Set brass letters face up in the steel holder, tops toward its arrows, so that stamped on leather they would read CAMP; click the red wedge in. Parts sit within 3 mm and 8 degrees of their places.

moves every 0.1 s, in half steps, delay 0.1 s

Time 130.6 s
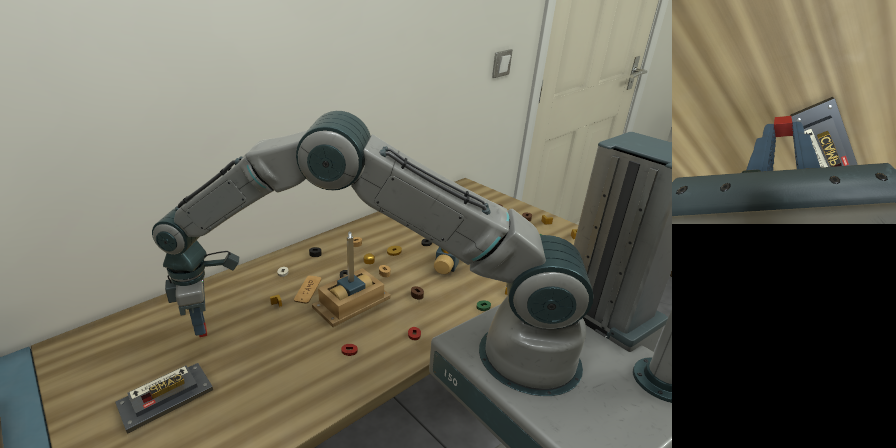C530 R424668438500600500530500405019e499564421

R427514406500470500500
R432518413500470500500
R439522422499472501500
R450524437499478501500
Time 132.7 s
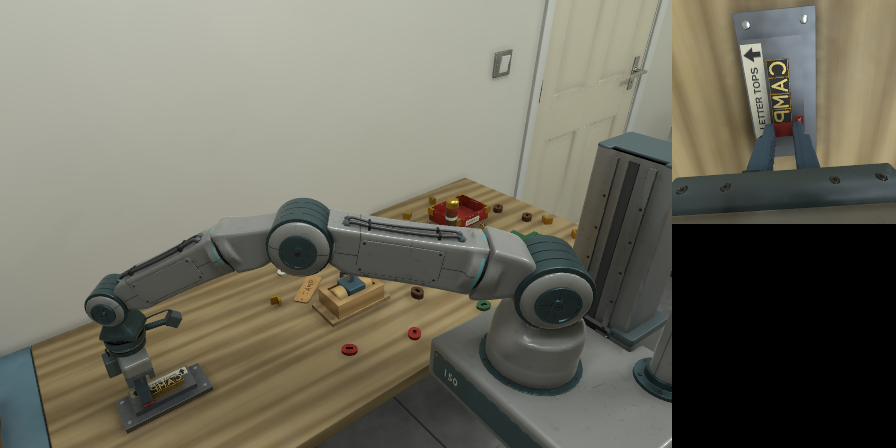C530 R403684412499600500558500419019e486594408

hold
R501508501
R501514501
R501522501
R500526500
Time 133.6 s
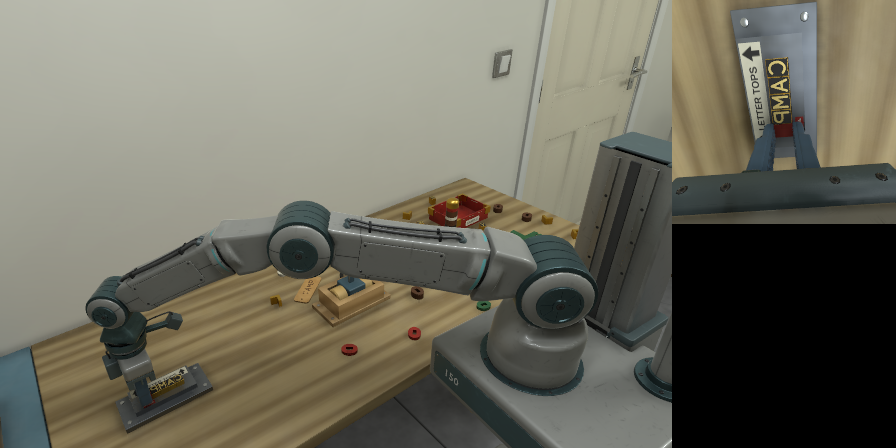C530 R403685412499600500558501419019e485595408

R501506501
R501502501
R501498501
R501496501
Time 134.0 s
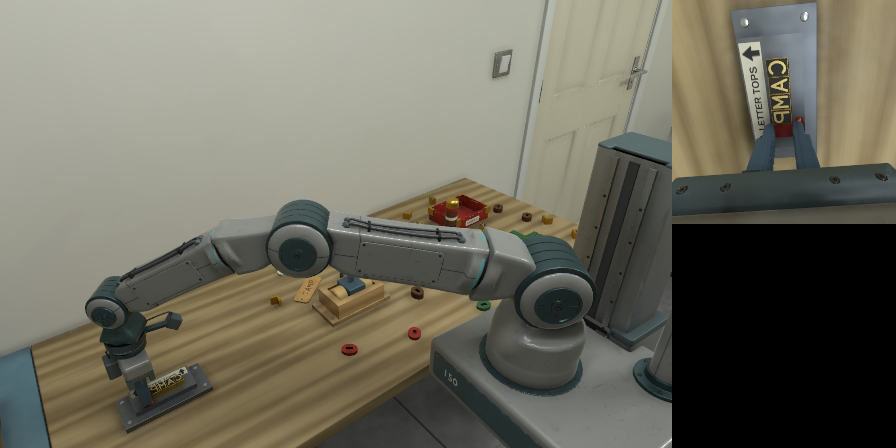C530 R403685412499600500558500419019e486594408

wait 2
R501498501500500497531
hold
R501486501
R500470500
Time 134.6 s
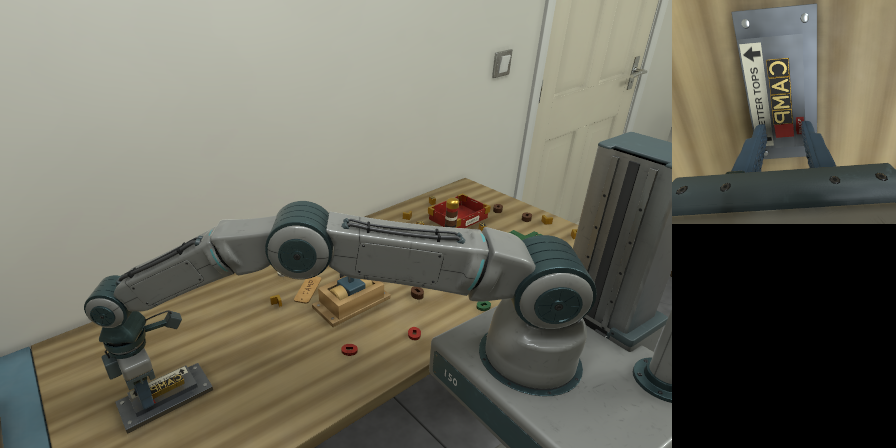C530 R403685412500600500558500419050e485595408

R500444500
R501428499
R501416499
R501420499
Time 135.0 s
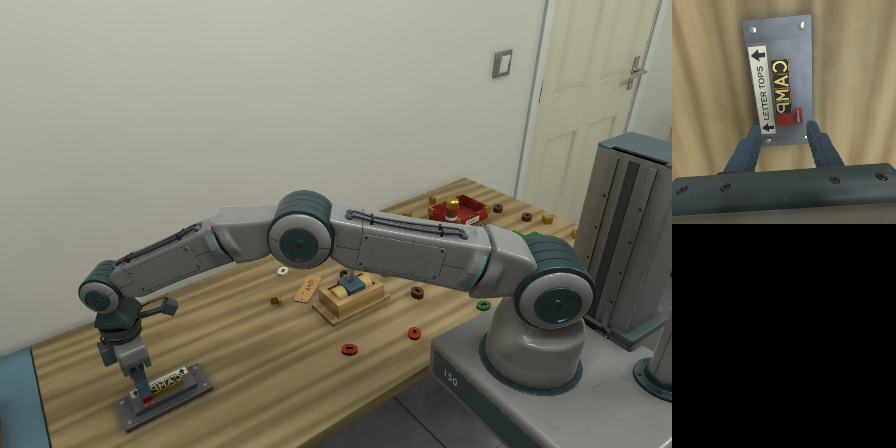C530 R403675412500600500558500419050e487589408

R500436500
R500456500
R500478500
hold
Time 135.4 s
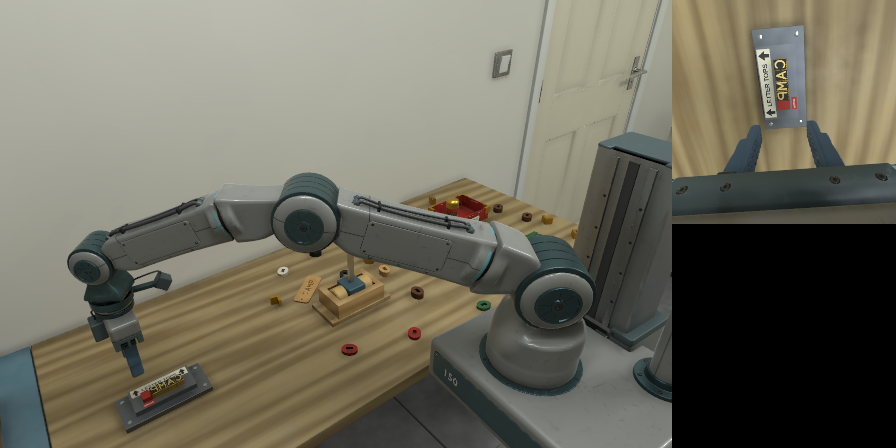C530 R403662412500600500558500419050e489583408

hold
hold
hold
hold
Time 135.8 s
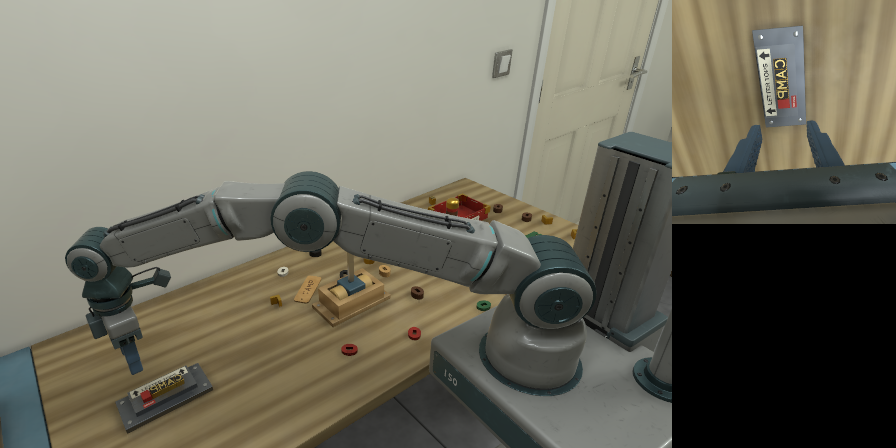C530 R403661412500600500558500419050e489582408

hold
hold
hold
hold
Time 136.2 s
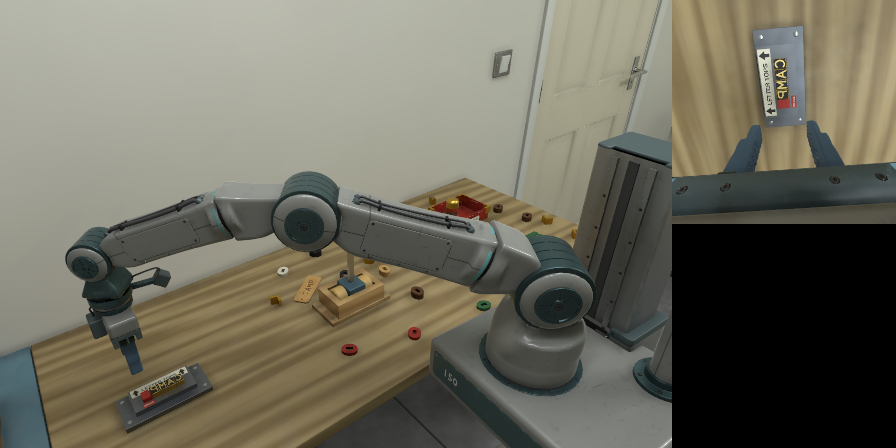C530 R403661412500600500558500419050e489582408

hold
hold
hold
hold
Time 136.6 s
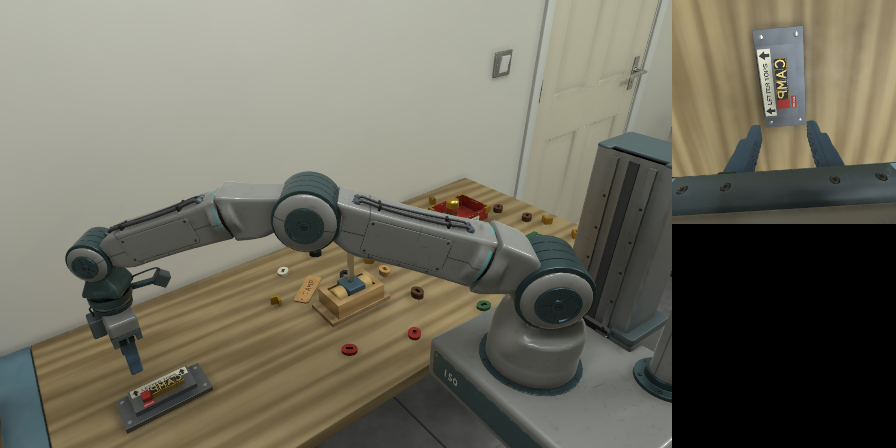C530 R403661412500600500558500419050e489582408

done
